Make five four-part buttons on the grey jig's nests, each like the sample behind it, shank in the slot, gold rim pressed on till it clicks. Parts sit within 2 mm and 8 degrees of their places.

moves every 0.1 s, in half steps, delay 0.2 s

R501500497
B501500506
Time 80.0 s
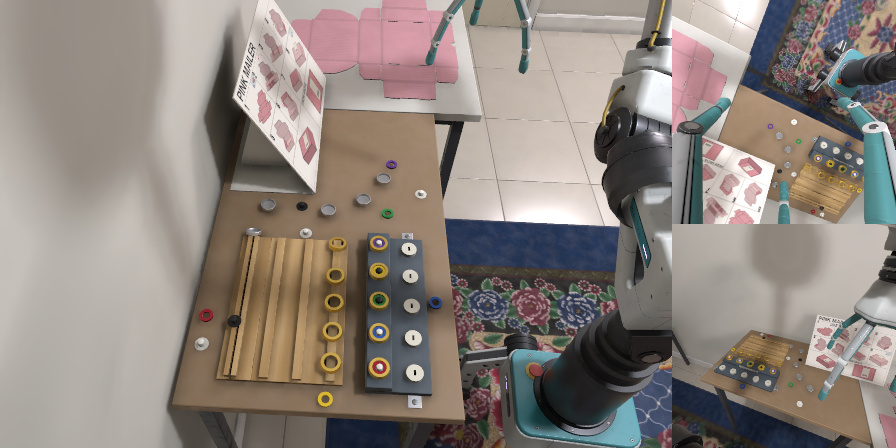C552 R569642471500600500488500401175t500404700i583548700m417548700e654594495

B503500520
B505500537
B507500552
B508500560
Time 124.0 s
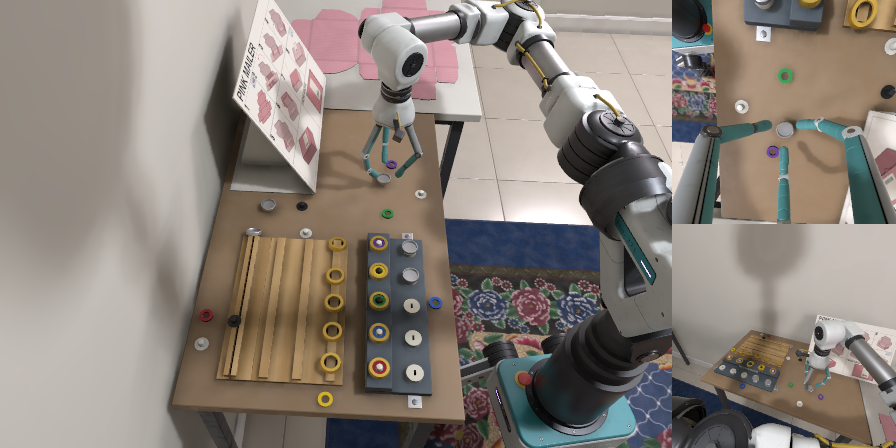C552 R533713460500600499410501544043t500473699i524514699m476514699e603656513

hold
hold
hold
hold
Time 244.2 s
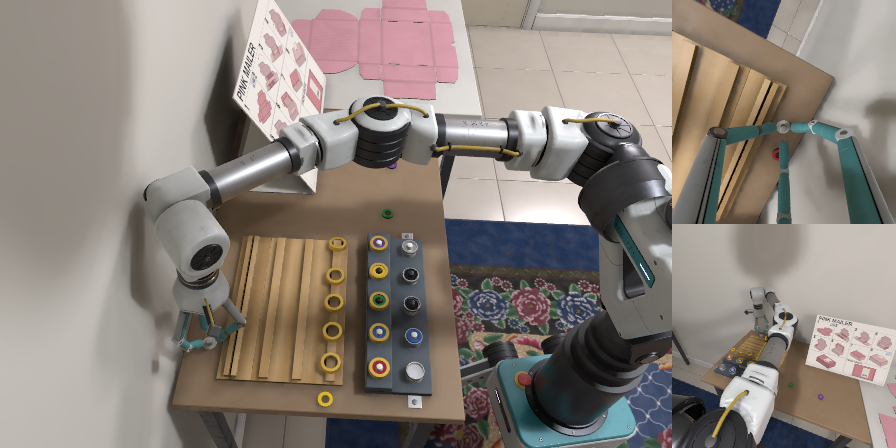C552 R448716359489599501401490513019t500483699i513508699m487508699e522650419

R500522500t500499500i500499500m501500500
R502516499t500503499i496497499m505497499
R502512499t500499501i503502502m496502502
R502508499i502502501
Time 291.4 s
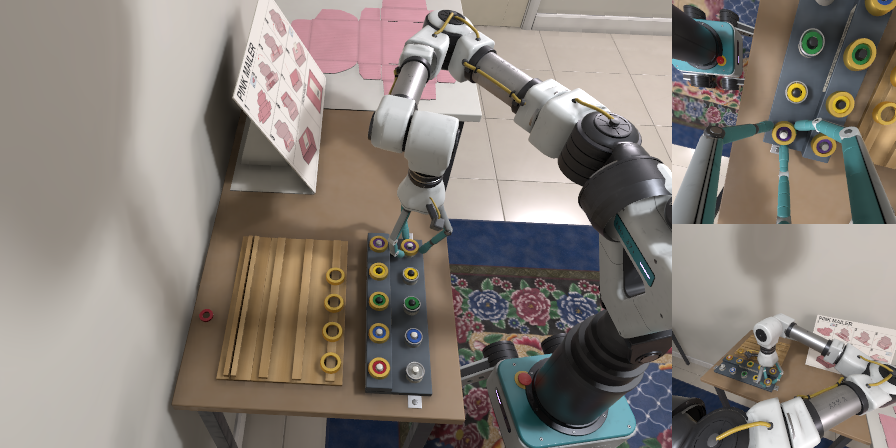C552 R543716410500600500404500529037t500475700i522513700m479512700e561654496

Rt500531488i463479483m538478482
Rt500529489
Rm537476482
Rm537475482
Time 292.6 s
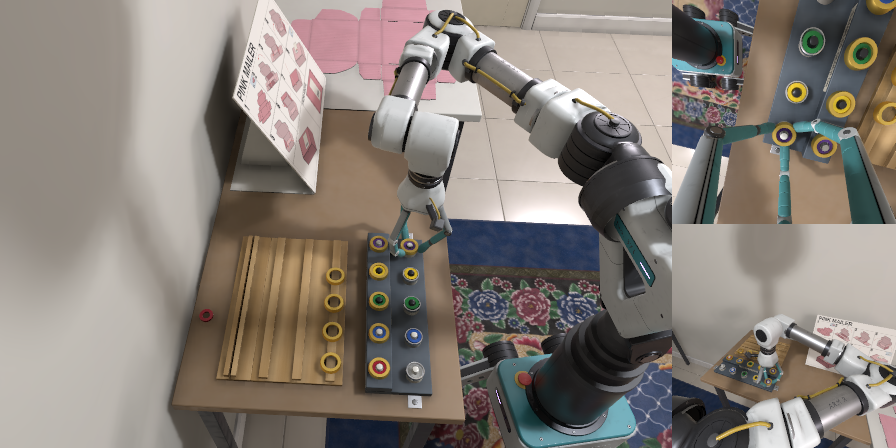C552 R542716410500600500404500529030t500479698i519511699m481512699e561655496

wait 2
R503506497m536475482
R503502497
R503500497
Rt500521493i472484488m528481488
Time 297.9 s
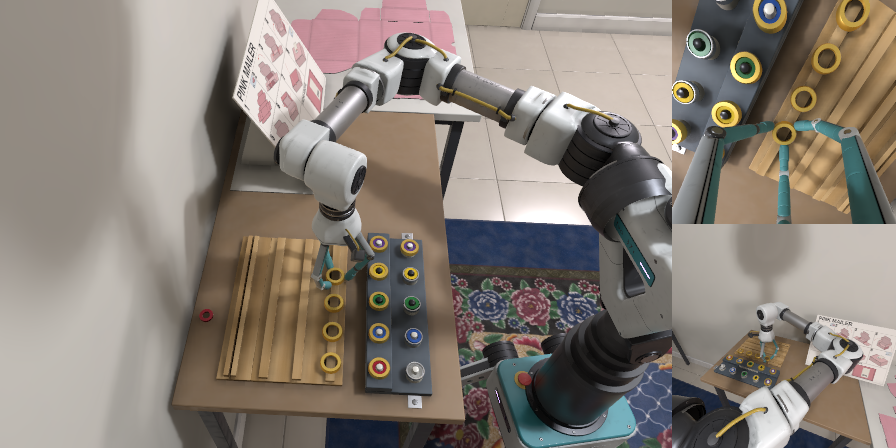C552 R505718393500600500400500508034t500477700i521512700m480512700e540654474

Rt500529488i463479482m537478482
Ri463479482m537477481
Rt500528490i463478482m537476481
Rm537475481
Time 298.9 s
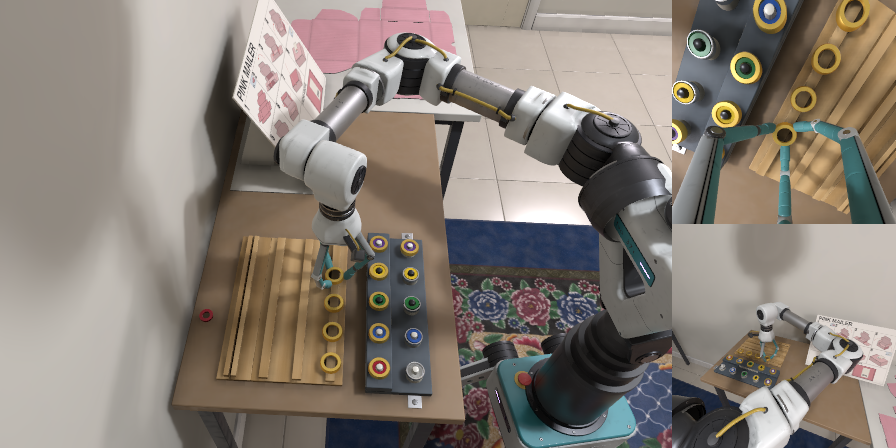C552 R505718393500600500400500508030t500480698i519511699m481513699e540654474

R552450498
R592454500
R628470499
R647484499e525492534
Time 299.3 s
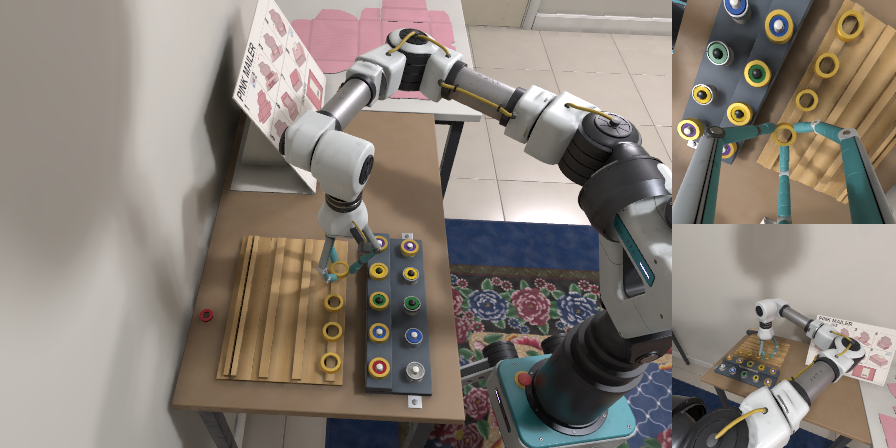C552 R511711393500600500400500507030t500480698i518512699m480512699e541652476

R645496500500500500500e524490530
R628500501
R599504500
R569508499
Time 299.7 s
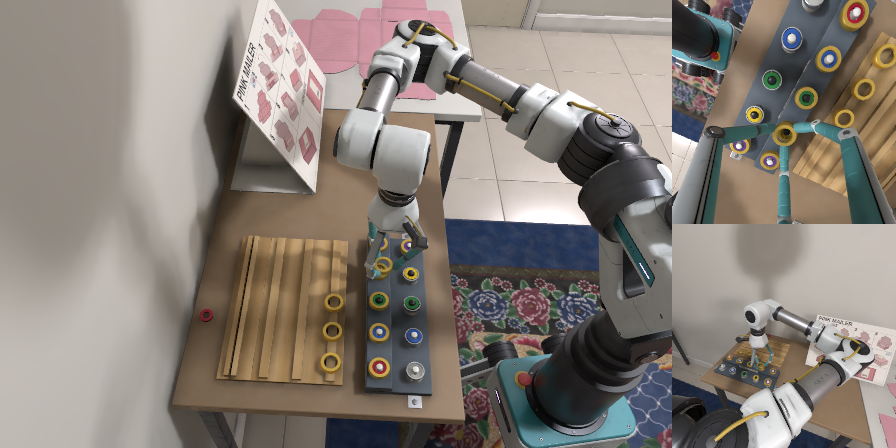C552 R535709393499600500400499507030t500480698i518512699m480512699e544650480

R539508498
hold
Rt500526491
hold
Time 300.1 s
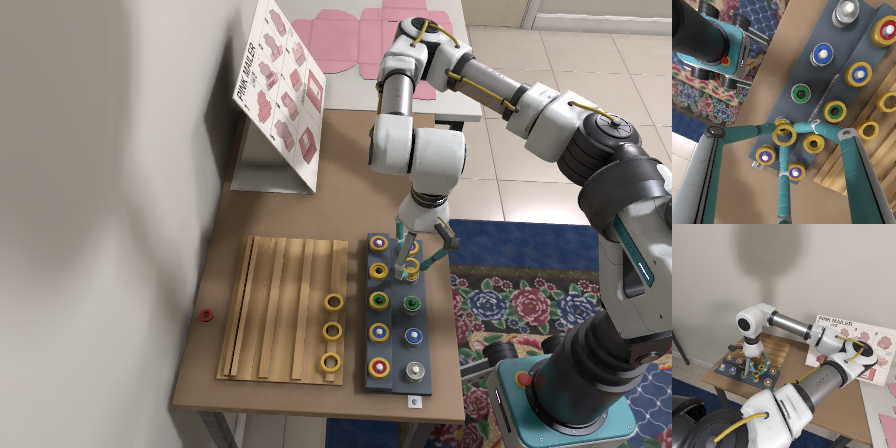C552 R542710393499600500400499507030t500480698i518512699m480512699e545650481

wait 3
R504508499
R505516496m538477481
R505524496
R505526496
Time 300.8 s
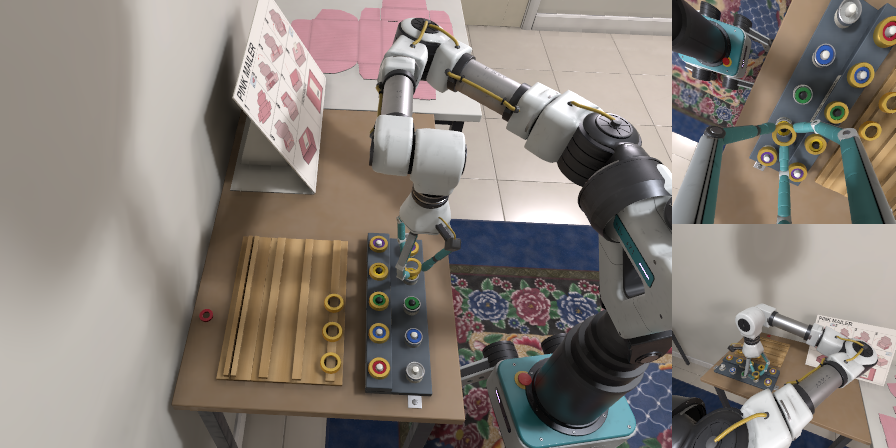C552 R542710393500600500400500508030t500480698i518512699m480512699e545651481

R504524499
R504520499
R502516499
R503512497
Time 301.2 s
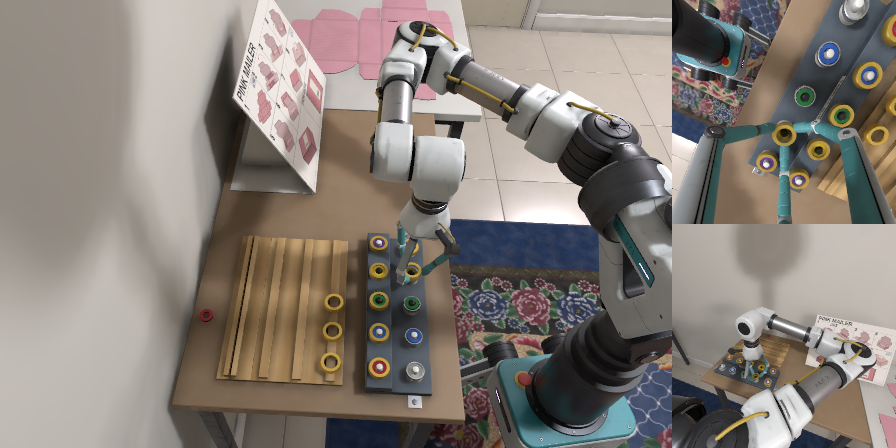C552 R542714393500600500400500508030t500480698i518512699m481512699e545653481

R503512497
R503514497
R501516497
R501516497
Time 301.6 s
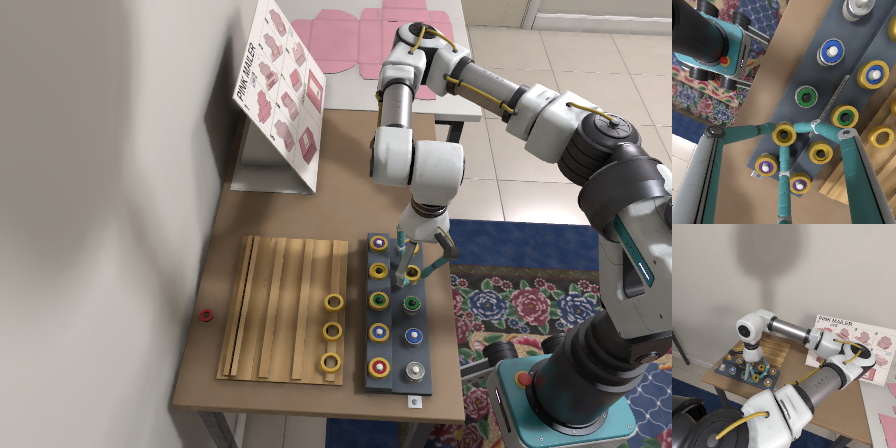C552 R542716393500600500400500508030t500480698i518512699m481512699e545653481

hold
R501514497
hold
hold
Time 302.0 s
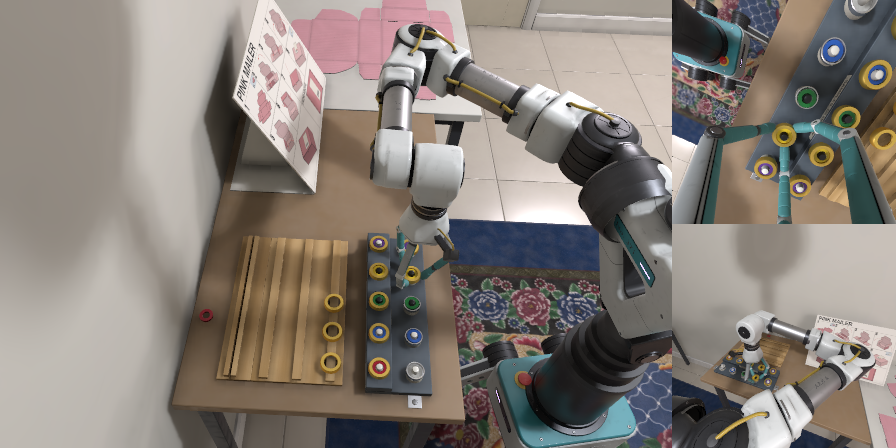C552 R542717393500600500400500508030t500480698i518512699m481512699e545654481

R501506497t500526492i464479482m538476481
R499502498
R499500498
Rt500520494i472484488m530482487
Rt500507498i490495497m510494497
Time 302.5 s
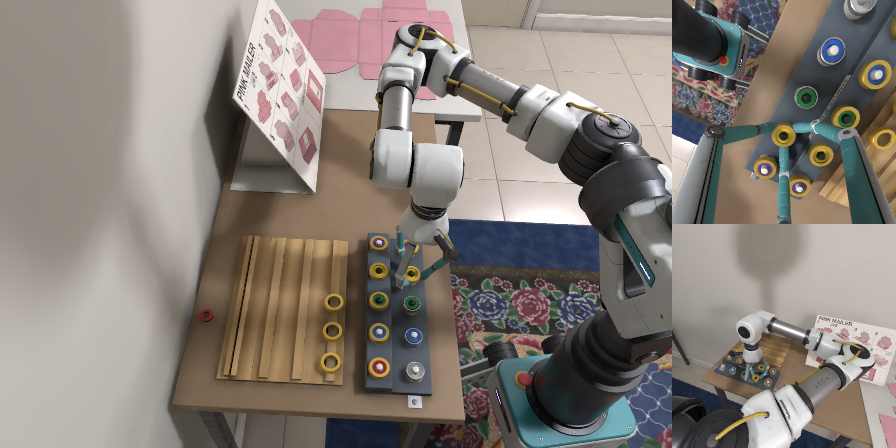C552 R542717393500600500400500508030t500479699i517511698m480511699e545654481

Rt500500499i500501500m500501500
Rt500499500i501501500m499501500
Rt500499500i501501500m499501500
Rt500499500i501501500m499501500
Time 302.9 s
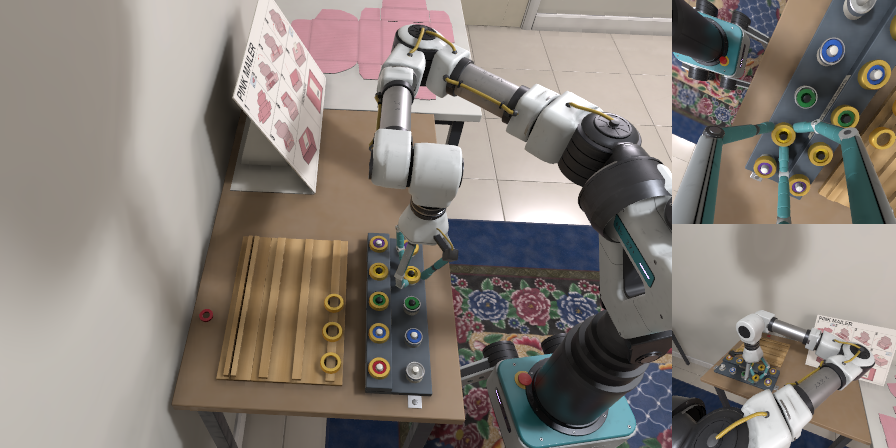C552 R542716393500600500400500507034t500477698i519512699m478513699e545654481

Rt500496500i505503500m497502500
Rt500494500i505502500m497502500
Rt500496501i505501501
hold
Rm499500500
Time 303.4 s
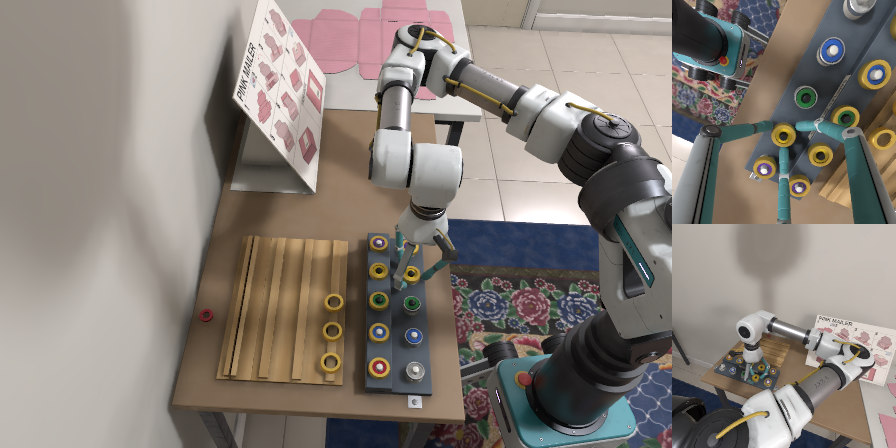C552 R542717393500600500400500508046t500471699i525515699m475515699e545654481

hold
Rt500499500
hold
R502498499
R504484499
R504468499
R503450497e504470501
R503442497
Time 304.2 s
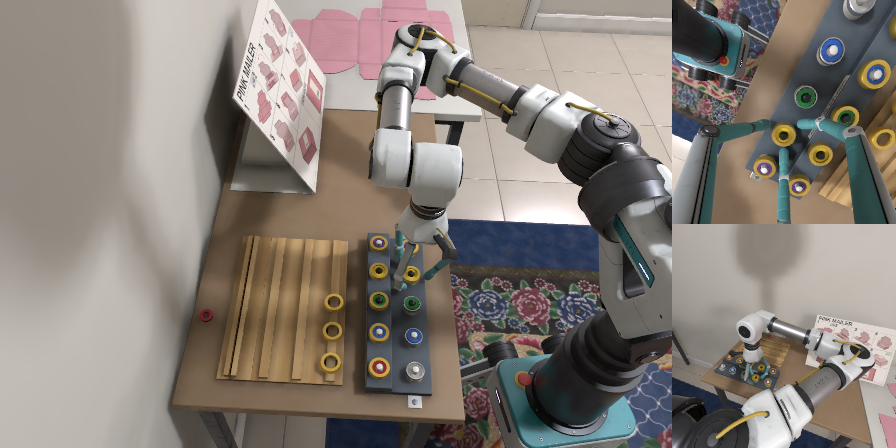C552 R542715393500600500400500508047t500470700i526515700m474515699e545653481

R501452497
R502470499
hold
hold
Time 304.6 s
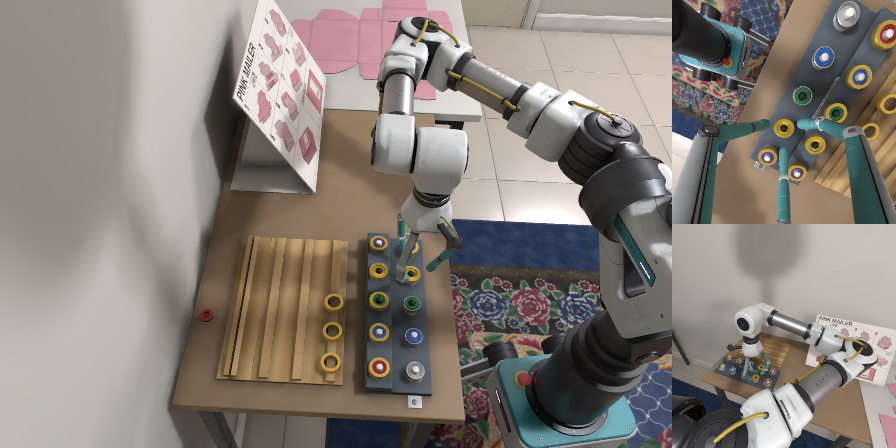C552 R542707393500600500400500508047t500470700i526515700m474515699e545649480

hold
hold
hold
R483496493
R458494488501500502500t500503500i497498500m502499500
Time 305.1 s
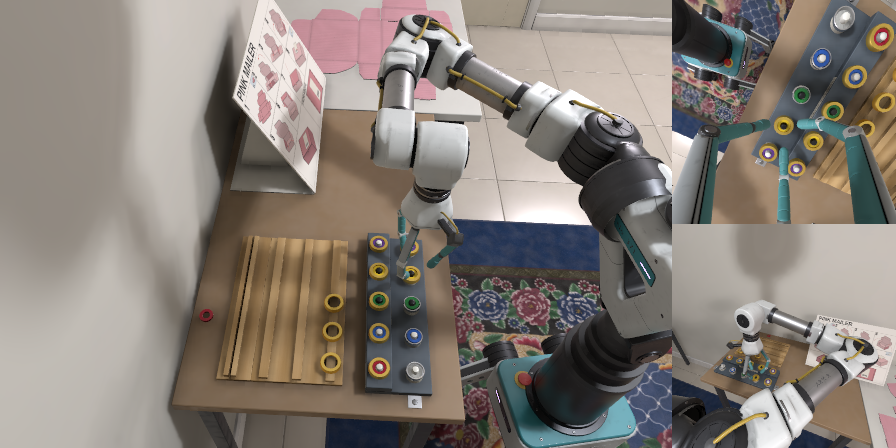C552 R542706393500600500400500508047t500470700i526515700m474515699e545648480

R420494479501502504500t500508500i492496500m507496500
R387496473500504506500t500501500i498499500m502499500
R359500467501506510500t500509498i489494497m511493497e471496461
R346500463500508513500t500503500i498499500m502499500e466496452
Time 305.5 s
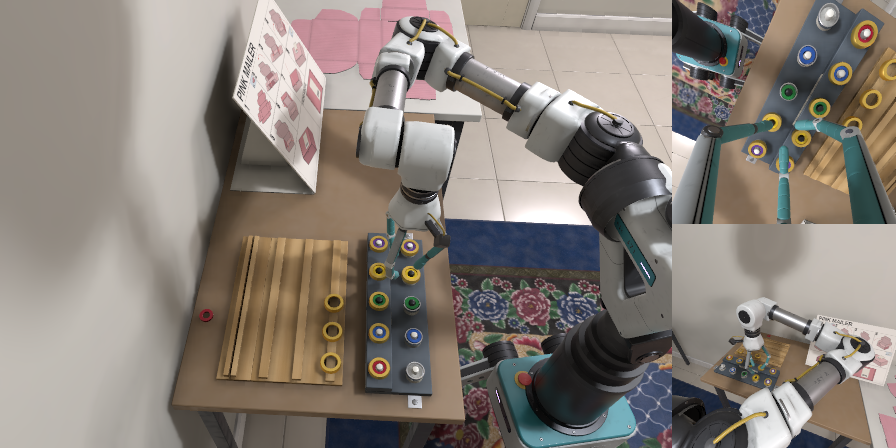C552 R532705391499600500400499508036t500475700i520512700m479512699e542649477

R339500461500510515500t500504500i496498500m503498500e465492448
R337500462500510515500t500499501i501501501m498501501e465492444
R337500462500510515500t500511497i485491495m514492496
R337500462499510517500t500501500i499499500m501500500
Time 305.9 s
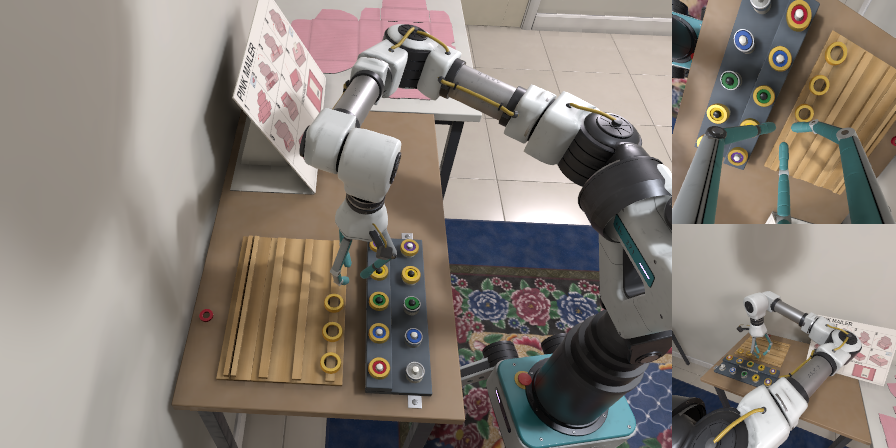C552 R506705385493600500401493513028t500479699i517510699m482510699e536648468

R337502462499510517500t500504499i495497499m505497499
R335502462499510517500t500496502i508504503m494503503
R335502462499510517500
R337502464499508515500
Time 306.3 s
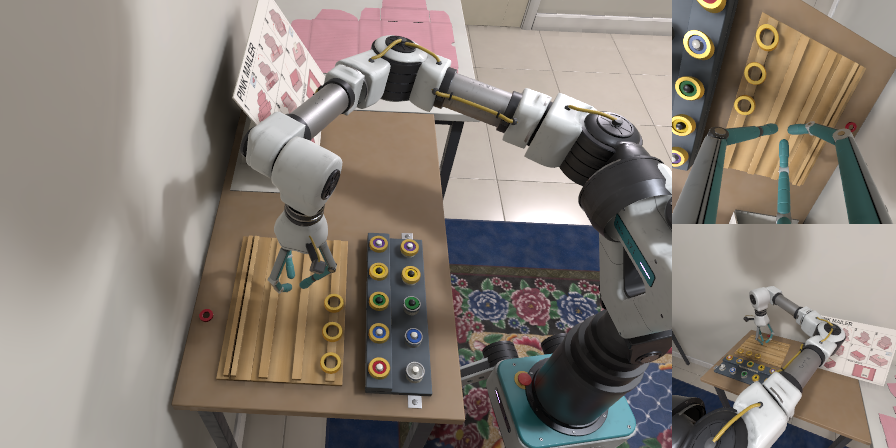C552 R479705379487599501403487519016t500484698i511506698m487507698e530647456

R352512465498508513500m499501500
R373522471500506513500
R410534480
R446538488501502508500
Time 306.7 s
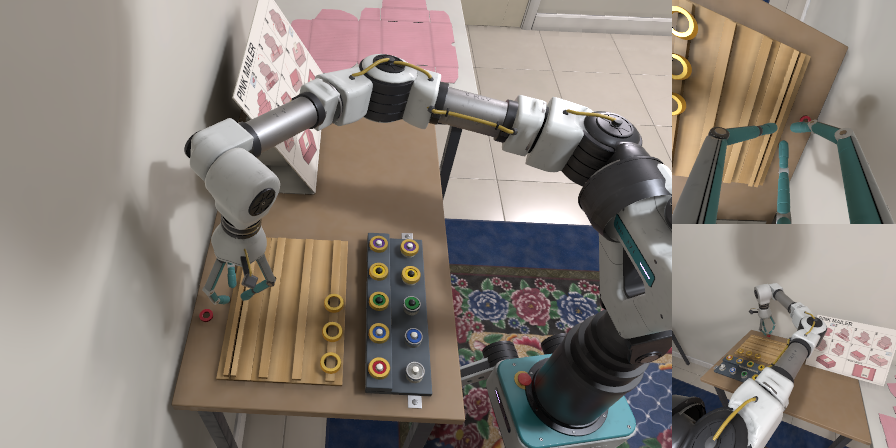C552 R454706374481598501405481523024t500482700i516509700m484509700e525647442

R475530493
hold
hold
hold
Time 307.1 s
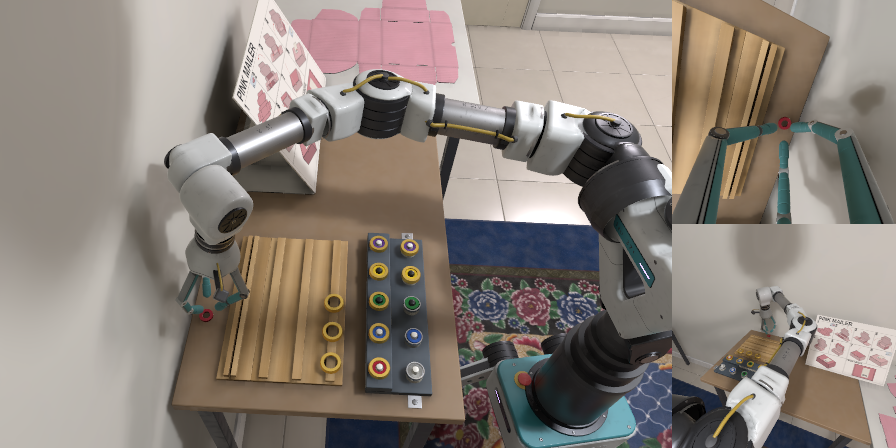C552 R447711373478598501405479524024t500482700i516509700m484509699e524649437

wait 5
R504498499
hold
hold
R499504498t500505500i495498500m504498500
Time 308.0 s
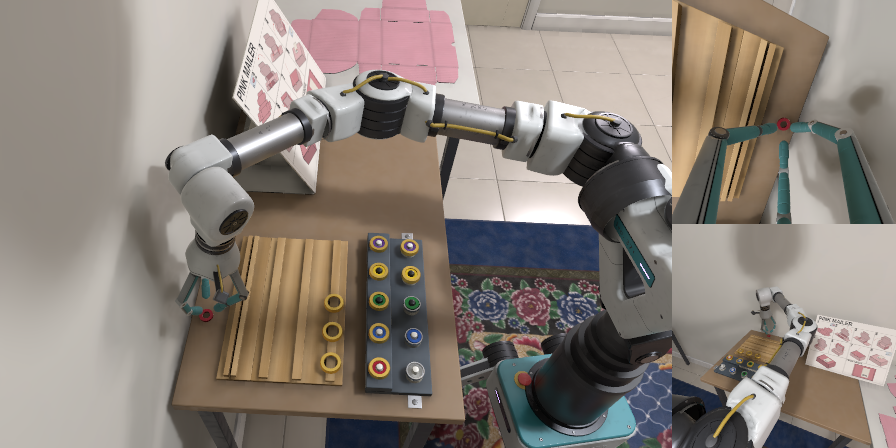C552 R447711373478597501405478524024t500482700i516509700m484509699e524649437

R494508500
R490516501t500505500i495498500m504498500
R490524501t500505500i496498500m504498500
R494534500t500504498i495497498m505497498
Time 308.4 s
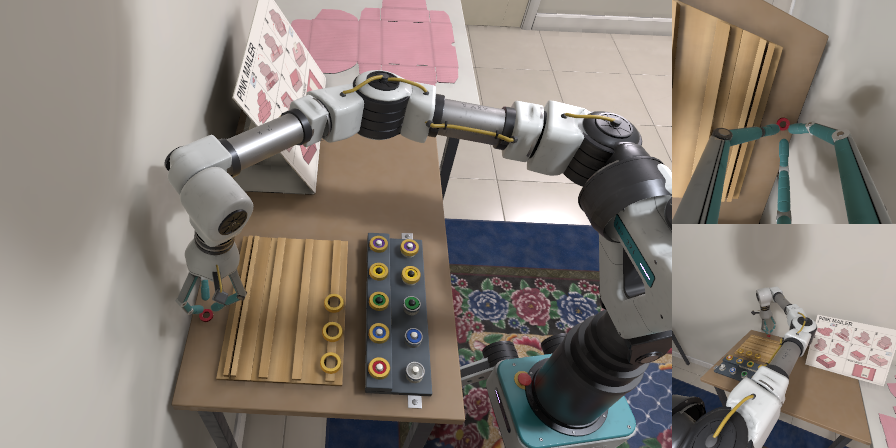C552 R446712373478597501405478524014t500487700i511507700m488507699e524650437

R497542499t500513495i484491493m516491493
R499538498t500502499i498498499m502499499
R501530497t500506499i492495498m508496498
Rt500500501i499500501m500500501
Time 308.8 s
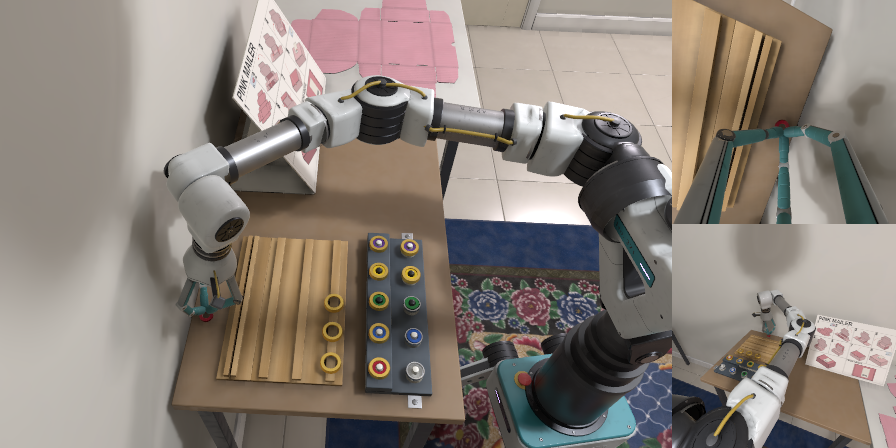C552 R445718373478597501405478524000t500494697i505503697m495503697e523653436

Rt500497502i504502502m497502502
hold
hold
R504502501
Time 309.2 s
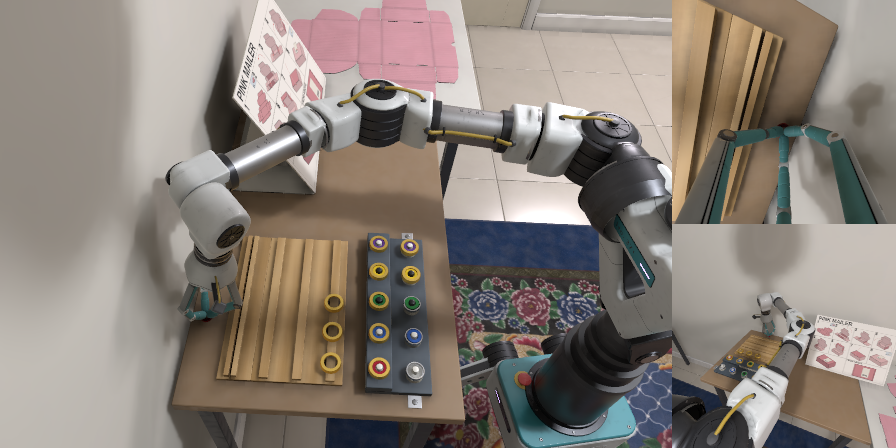C552 R445720373478597501405478524004t500492699i508504699m492504699e523653436

R506502505t500498500
R510502512t500497501
R514502517
R520502523
R524502528t500497501
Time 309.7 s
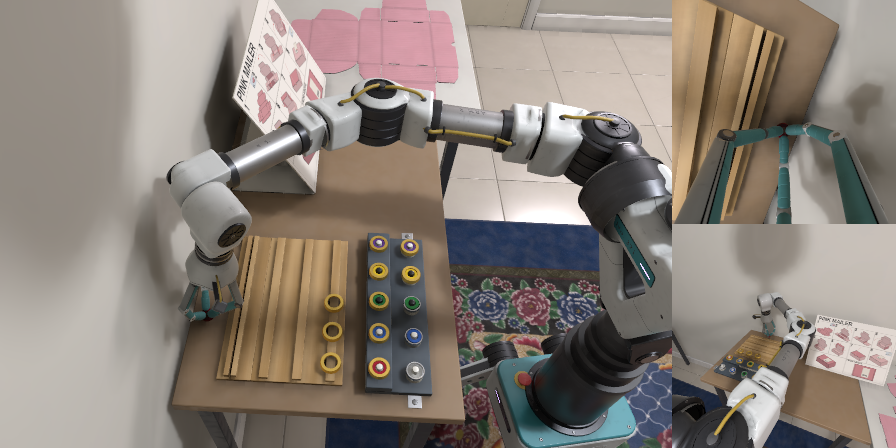C552 R445720374478597501405478524006t500491699i509505700m492505699e524653438

R528504535
R529504543500502500500
R523504553
R516504562t500497501
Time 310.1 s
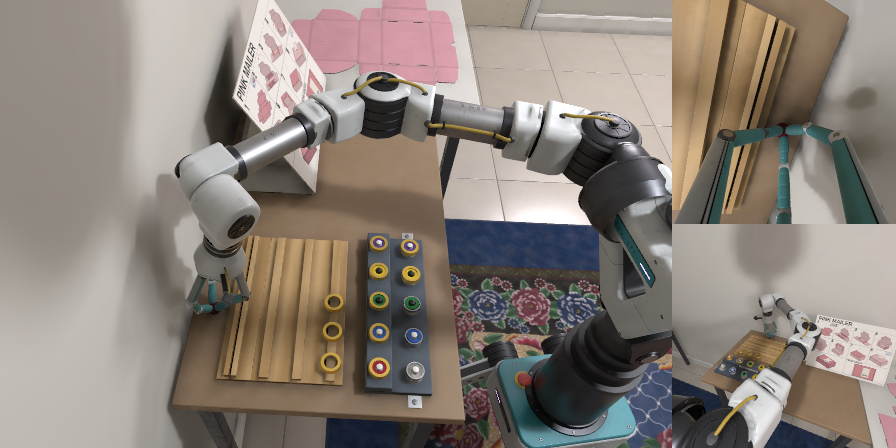C552 R449720378477597501406478524006t500491699i509505700m492505699e526654445

R510504570
R507504575
R507504580
R505504582t500497501
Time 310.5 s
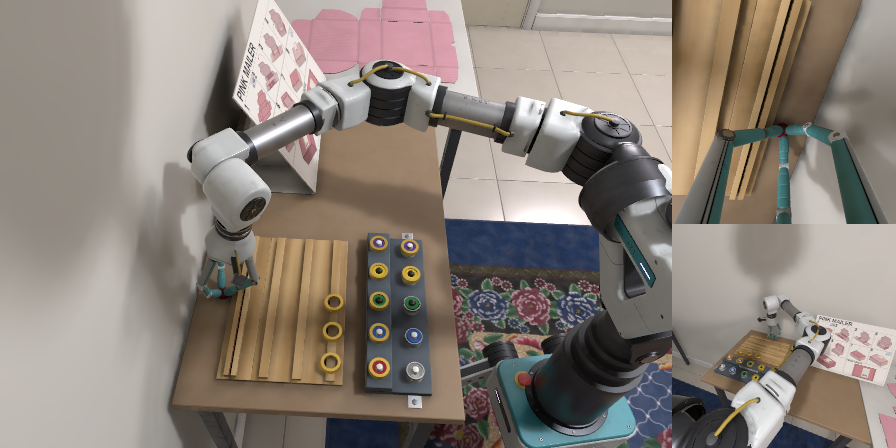C552 R451720388477597501406478525007t500490699i509505700m492505699e529654454

R506504584
R506504586
R506504586
R505504587
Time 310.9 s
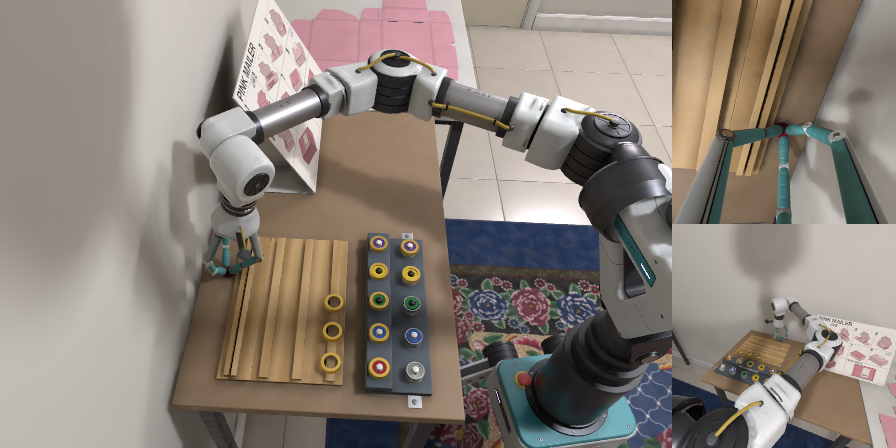C552 R452720401477597501406478525007t500490699i509505700m492505699e533654464

R506504584
R507504582
R513504574e532498547
R521504567
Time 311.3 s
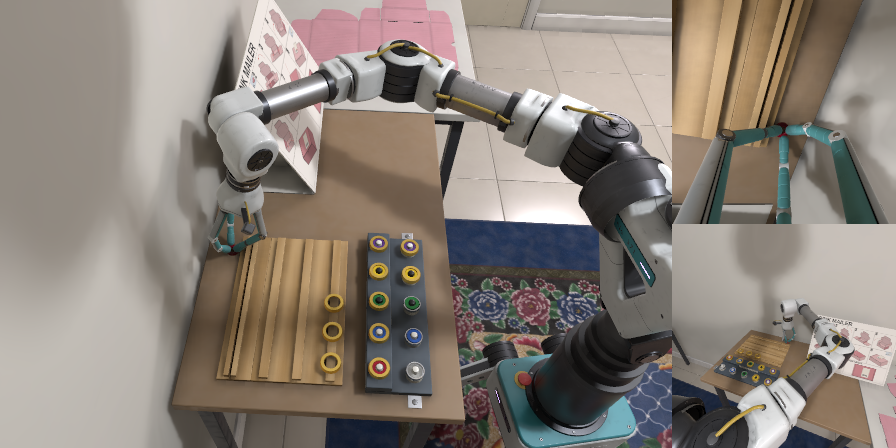C552 R452720414477597501406478525007t500490699i509505700m492505699e538655472

R532504555
R540504546
R541504537
R539504532
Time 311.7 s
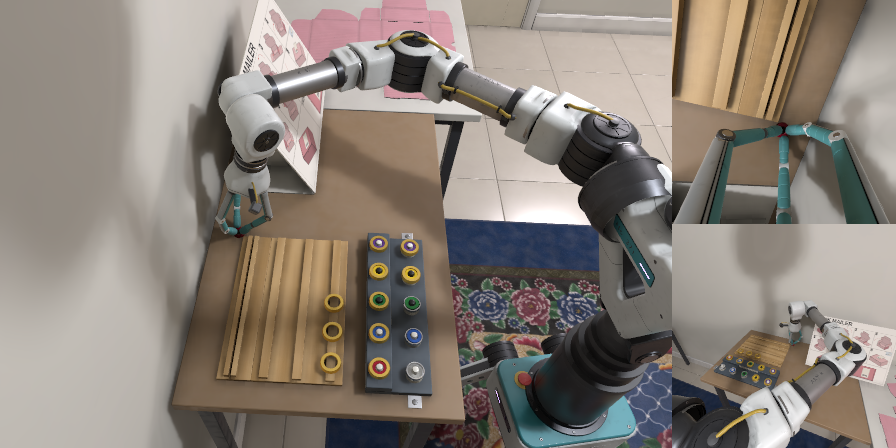C552 R455720424477597501406478525007t500490699i509505700m492505699e543655479

R534504527
R529504520
R522504516
R516504510
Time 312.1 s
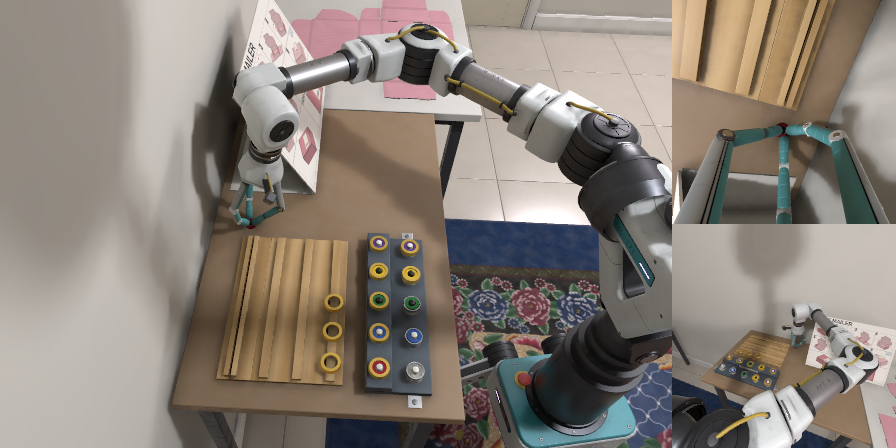C552 R461720429477597501406477525007t500490699i509505700m492505699e548655485

hold
hold
R504500501
R502496499
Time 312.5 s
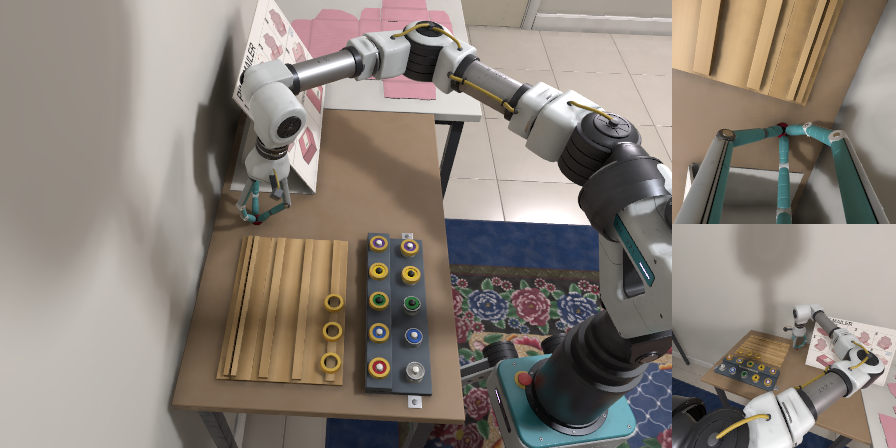C552 R463720431477597501406478525007t500490699i509505700m492505699e549655486

R502484499501496496500
R499472498501494489500t500495501i502502500m497502500
R495466497501488477500t500491500i507504500m492504500
R493470498502484466500t500489499i512507500m488507500
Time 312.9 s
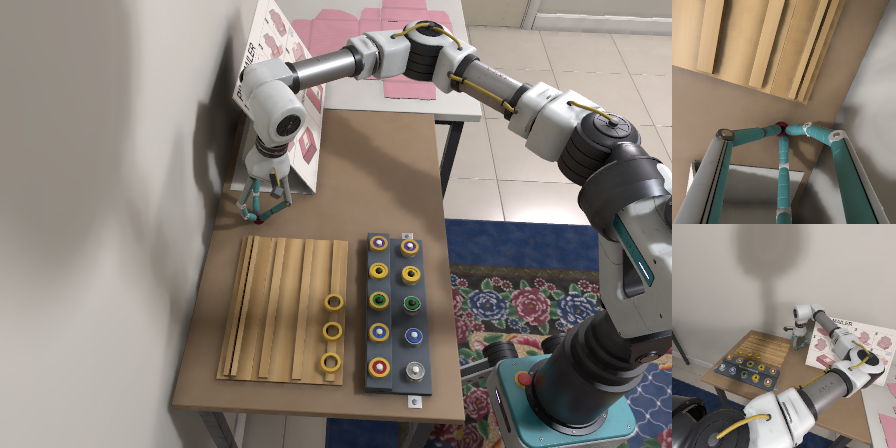C552 R463718431479598501405480524010t500487700i509505700m491505699e549654485

R491482497499484465500
R492494494500488473500
R496500495
hold
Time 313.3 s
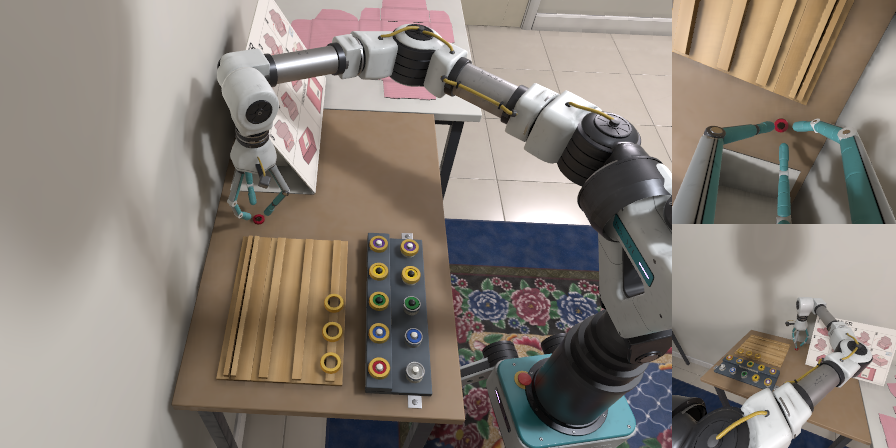C552 R462715431497600500401497516035t500476699i521512700m479512699e542652477

hold
hold
R502502499500500500500
hold
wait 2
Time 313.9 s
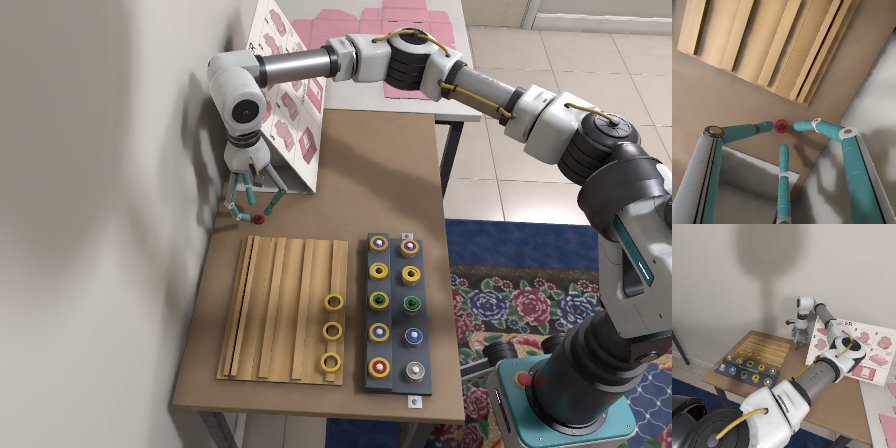C552 R462715431500600500401500515035t500476699i521512700m479512699e540652475

R506504500t500501500i499500500m501500500
R511508501
R511516501
R508522499
R504528499
R504528499
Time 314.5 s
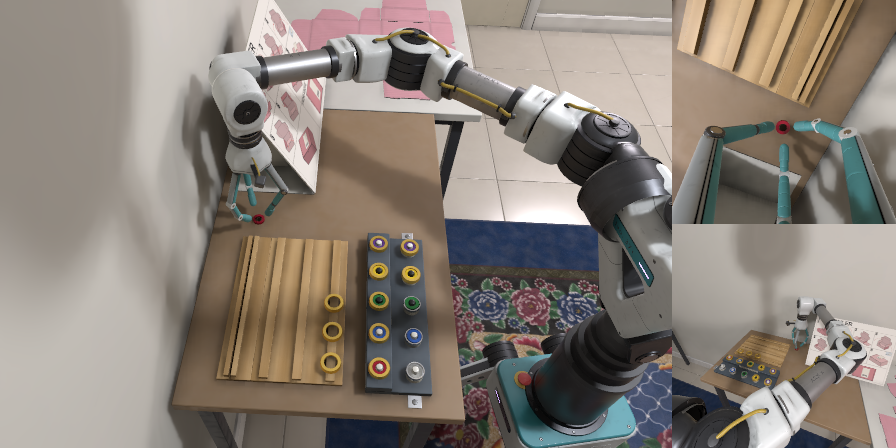C552 R463716431499600500401500515034t500477699i520512700m480512699e541653476

R504524499
R504516499
R502510499
hold
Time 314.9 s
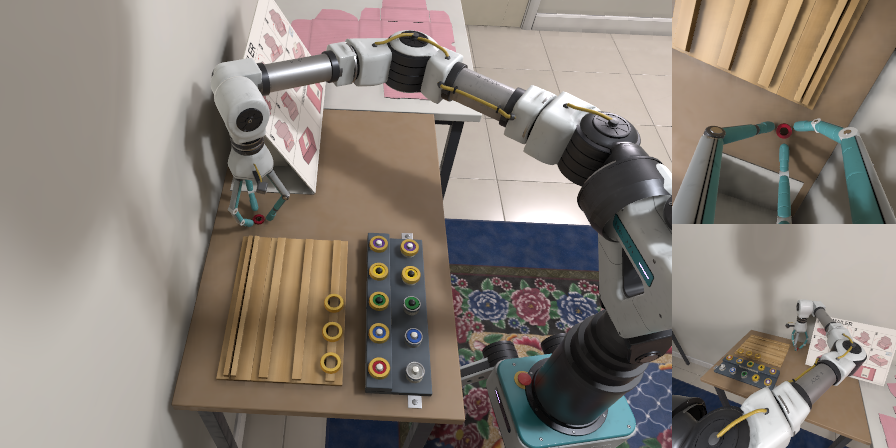C552 R464720431500600500401500515034t500477699i520512700m480512699e541655477

hold
Rt500502500i497498500m502498500
Rt500508500i493495500m507496500
Rt500501499i498498499m502498499
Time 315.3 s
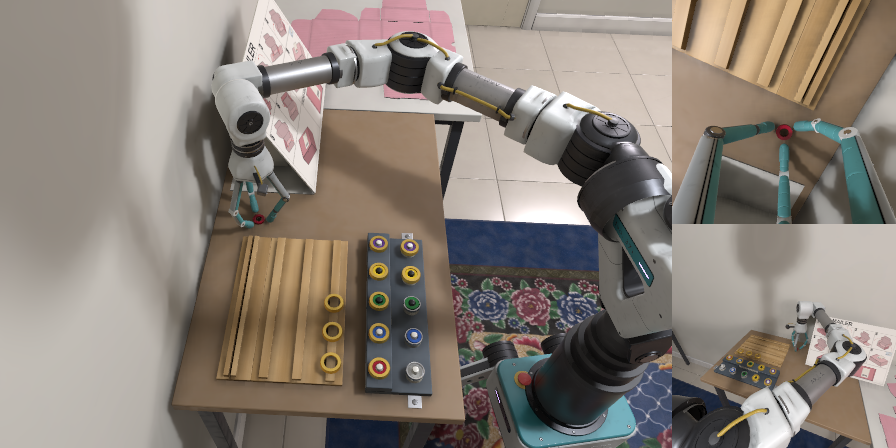C552 R463721431500600500401500515033t500477699i520512700m480512699e541655477

Rt500508498i490494497m510494497
Rt500515495i481490493m518489493
Rt500520494i477487491m523487491
Rt500512496i484491493m516491494
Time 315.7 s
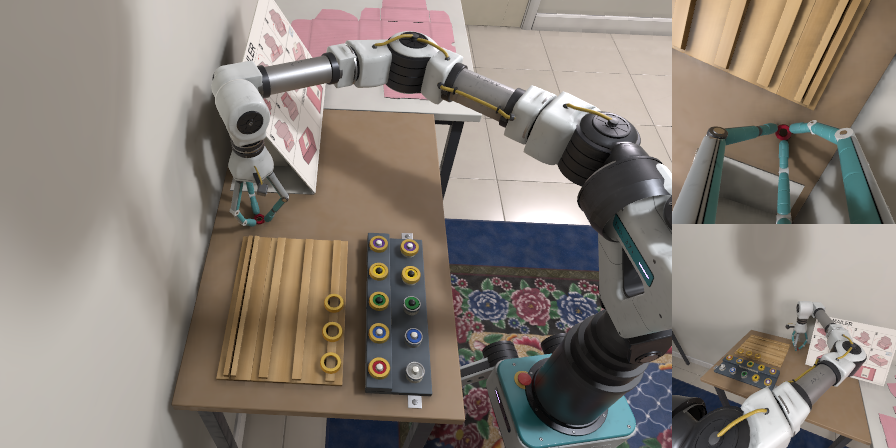C552 R463721431499600500401500515012t500487697i510506697m489506697e541655477

Rt500513496i482490493m517490493
Rt500514495i481489492m518489492
Rt500515495m519489492
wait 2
R503498497
R503492497
R505472496
R510452491
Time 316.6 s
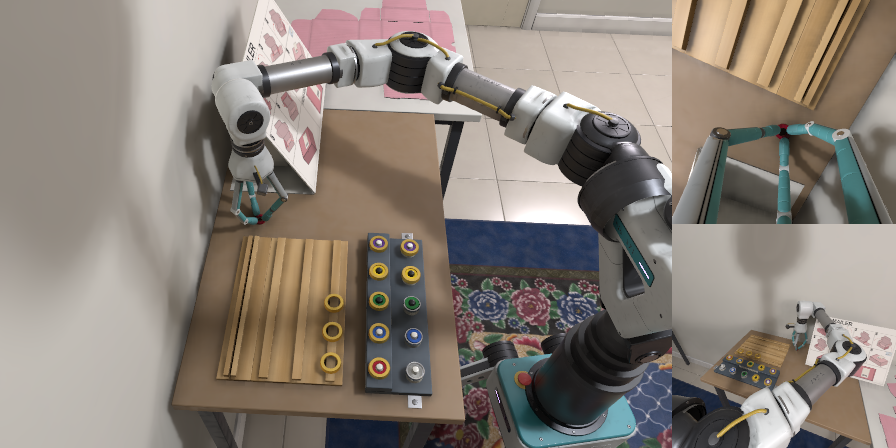C552 R463721431500600500401500515012t500487697i511506698m490507698e541655477

R531436465
R555432436
R582446407e499476496
R599466389501500497500e498482494
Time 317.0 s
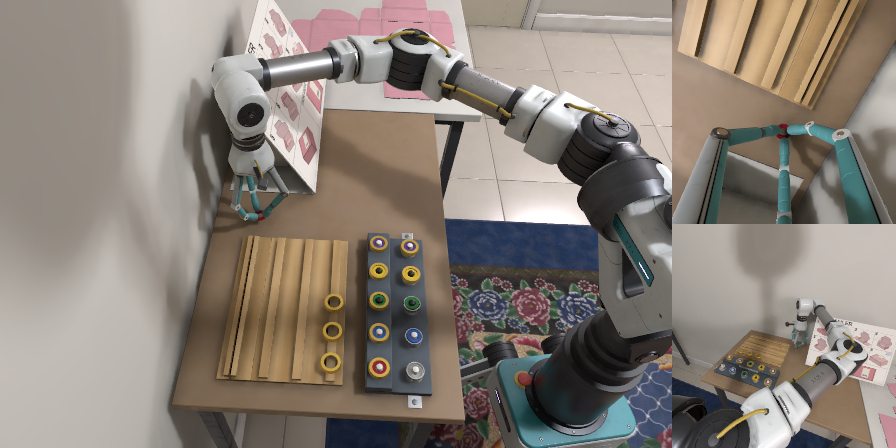C552 R467712427499600500401499515012t500487697i511506698m490507698e541652477

R608484379
R612496376
R613498374
R613500374
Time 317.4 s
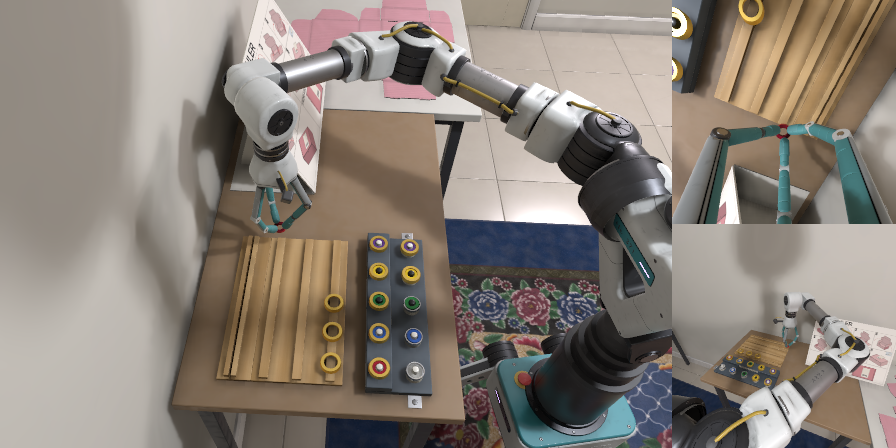C552 R480708412500600500401499515012t500487697i511506698m490507698e541650475

R613500374
R613502374
R613502374e464494440
R613502374e463488430
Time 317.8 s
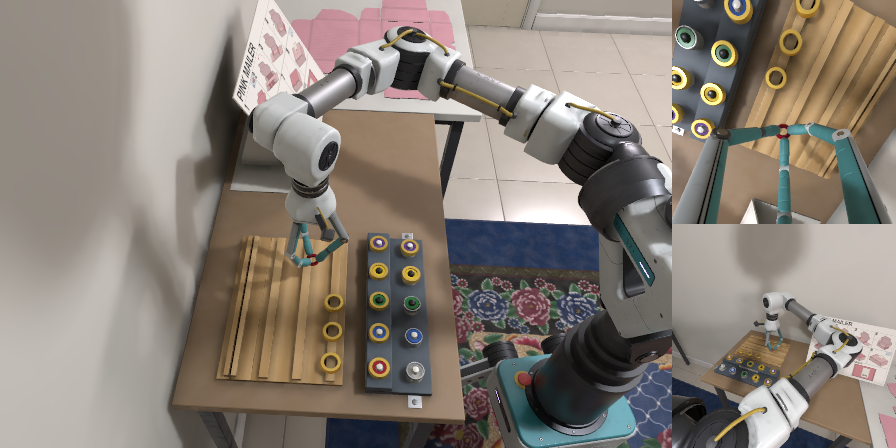C552 R498708392500600501401500515012t500487697i511506698m490507698e536650469

R614502376
R614500376
R614500376
R610502377
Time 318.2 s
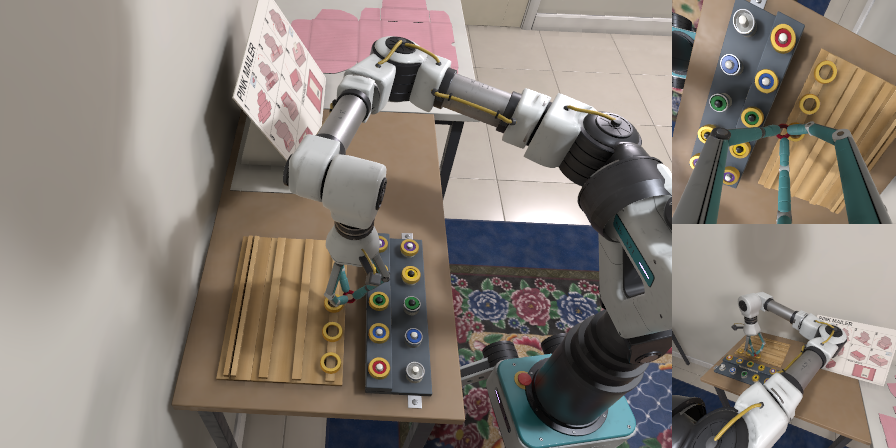C552 R515708372500600501401500515012t500487697i511506698m490507698e530648456

R604502385
R592502399
R570504423
R548508447e492494448
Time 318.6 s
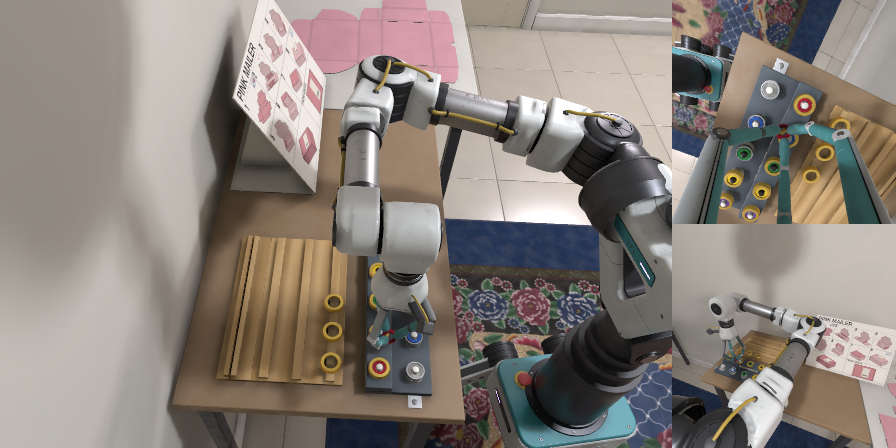C552 R532708353500600501401500515012t500487697i511506698m490507698e524646438

R528508470
hold
R507504496498500501500
hold
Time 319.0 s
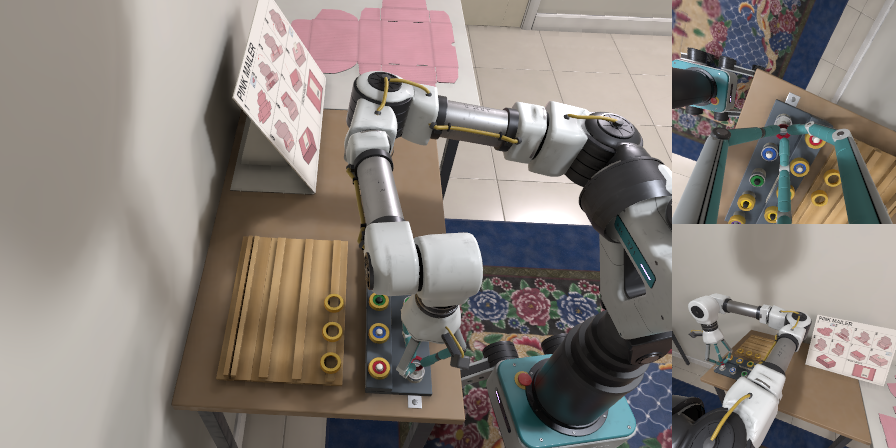C552 R540709344500600500401500515012t500487697i511506698m490507698e523645430

hold
hold
hold
R501500497
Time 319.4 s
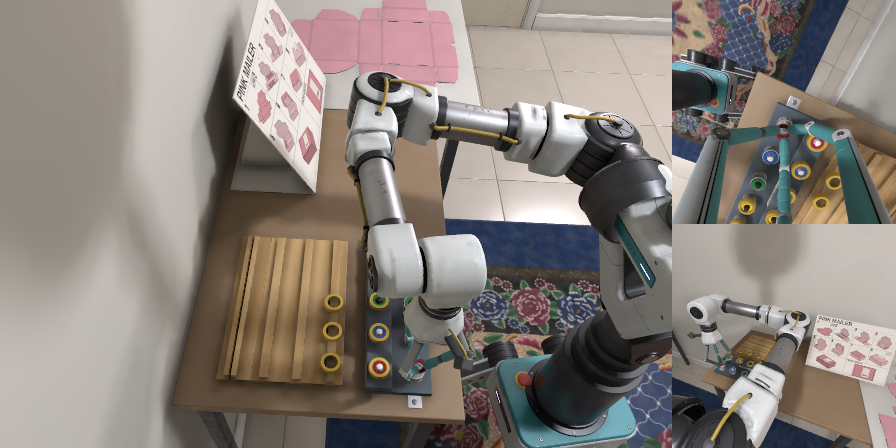C552 R540709344500600500401500515012t500487697i511506698m490507698e523645431

R501502497
R500508500
R499514503
R499518503
R499520503
R500520500
R502516499
